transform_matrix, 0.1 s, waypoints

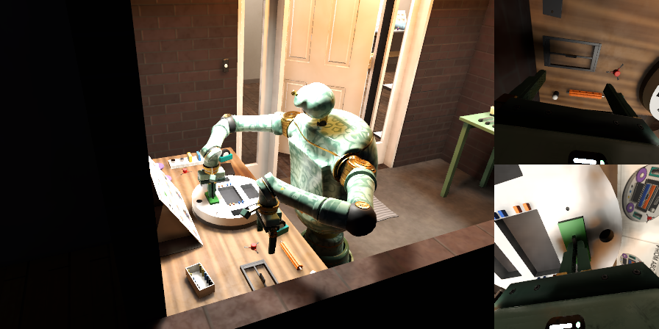R 490 -205 93, 0 -1 -100, 100 0 0, 5. L 439 251 184, 1 0 -100, -10 -100 -1, 110. Base. Camera 889 1138 1022, -34 -81 -49, -93 37 3
right matrix: 0.003 1.000 0.000 0.490 1.000 -0.003 -0.006 -0.205 -0.006 0.000 -1.000 0.093; gripper: 0.005
left matrix: 0.995 -0.097 0.008 0.439 -0.097 -0.995 0.005 0.251 0.008 -0.006 -1.000 0.184; gripper: 0.110
base: 0.000 0.000 0.000

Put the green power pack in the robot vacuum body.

right matrix: 0.000 1.000 0.009 0.490 1.000 0.000 0.002 -0.205 0.002 0.009 -1.000 0.078; gripper: 0.000
left matrix: 0.995 -0.097 0.005 0.439 -0.097 -0.995 0.003 0.251 0.004 -0.004 -1.000 0.184
base: 0.000 0.000 0.001
